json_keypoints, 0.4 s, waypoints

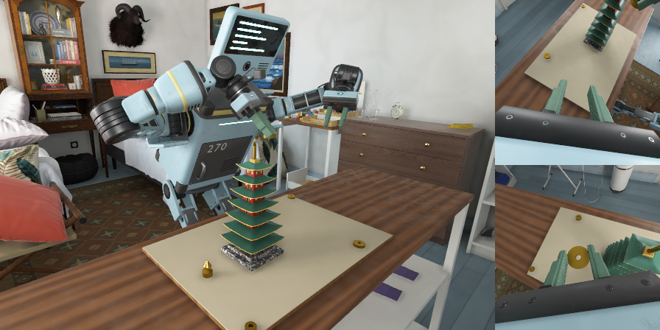R 516 -164 317, 56 36 -74, 55 -84 0, 35. L 532 122 314, 23 -63 -74, -94 -35 0, 37. Base. Camera 1113 -774 477, -72 64 -29, 66 75 2
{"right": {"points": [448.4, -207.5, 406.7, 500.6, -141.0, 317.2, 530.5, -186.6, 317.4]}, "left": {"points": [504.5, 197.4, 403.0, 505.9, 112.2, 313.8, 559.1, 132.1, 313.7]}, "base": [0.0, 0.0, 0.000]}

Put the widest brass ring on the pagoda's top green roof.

{"right": {"points": [486.8, -263.3, 446.8, 563.8, -231.3, 357.3, 569.6, -278.5, 358.0]}, "left": {"points": [504.4, 197.2, 403.1, 505.8, 112.0, 313.9, 559.1, 131.9, 313.8]}}
